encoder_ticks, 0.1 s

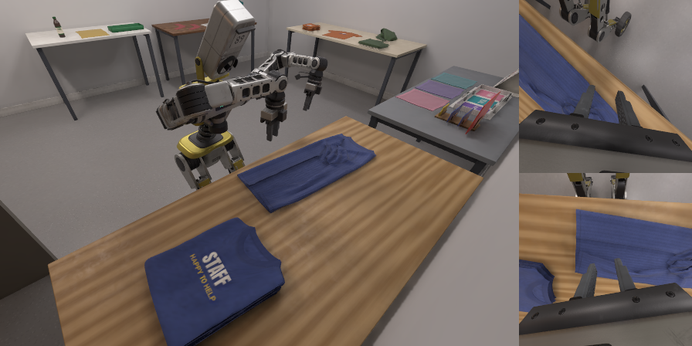R joints 122 12 -96 96 -58 88 -108, 357 20 1026, 0 0 -100, -18 98 0, 33. L joints 69 112 -55 121 119 -95 32, 248 409 974, 1 -26 -96, -31 92 -26, 38. Torso joints 326. Base. Camera 881 -612 1540, -52 55 -65, 72 69 2
3441,2179,952,3141,1386,3048,818,33,2833,3324,1420,3420,3407,970,2412,38,326,0,0,2048

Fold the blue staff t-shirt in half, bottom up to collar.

3441,2179,952,3140,1386,3048,818,33,2946,3236,1325,3450,3387,968,2452,38,326,0,0,2048
